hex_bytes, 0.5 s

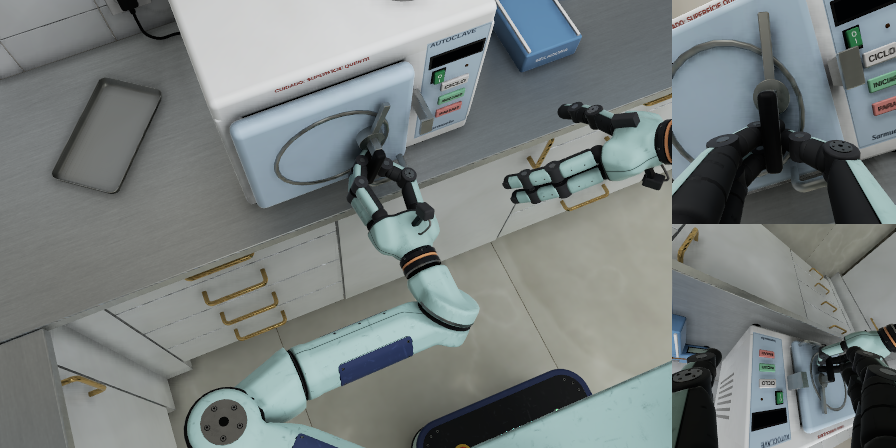R 289 860 478, -66 67 34, -56 -14 -82, 152, tips 0 -92 176, 15 90 178, -15 90 178. L 20 917 491, -37 0 93, 89 29 36, 0, tips 0 3 174, 15 -8 177, -15 -8 177. Camera 1054, -4 92 38, 100 4 0

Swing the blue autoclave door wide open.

8007FF8008008008000008008008008008008008008008008648D08017EA7ED4ADFFF8007947BF8008677C980085E7CA
